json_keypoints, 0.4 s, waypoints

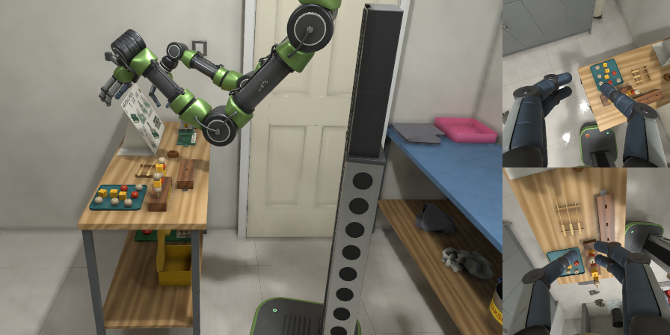R 718 -308 339, -1 0 -100, -99 -16 1, 23, tips 0 -21 145, 12 20 146, -12 20 146. L 710 145 490, 56 -10 -82, -17 -98 0, 42, tips 0 30 145, 12 -29 147, -12 -29 147. Base. Camera 28 1422 904, 15 -89 -42, -98 -19 4
{"right": {"points": [719.1, -307.9, 458.5, 739.6, -304.4, 338.4, 697.0, -311.1, 338.7], "thumb": [0.0, -20.7, 145.2], "index": [11.5, 19.6, 146.4], "middle": [-11.5, 19.6, 146.4]}, "left": {"points": [642.6, 157.0, 588.9, 704.8, 114.9, 490.3, 715.5, 175.8, 490.5], "thumb": [0.0, 30.0, 145.3], "index": [11.5, -28.9, 146.5], "middle": [-11.5, -28.9, 146.5]}, "base": [0.0, 0.0, 0.000]}

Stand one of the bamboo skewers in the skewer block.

{"right": {"points": [712.7, -305.9, 462.5, 734.4, -302.7, 342.5, 691.5, -309.7, 342.4], "thumb": [0.0, -21.0, 145.2], "index": [11.5, 19.9, 146.5], "middle": [-11.5, 19.9, 146.5]}, "left": {"points": [636.0, 159.2, 591.6, 698.5, 116.8, 493.3, 709.4, 178.1, 493.4], "thumb": [0.0, 30.1, 145.9], "index": [11.5, -29.4, 146.8], "middle": [-11.5, -29.4, 146.8]}, "base": [23.5, -6.8, 0.052]}
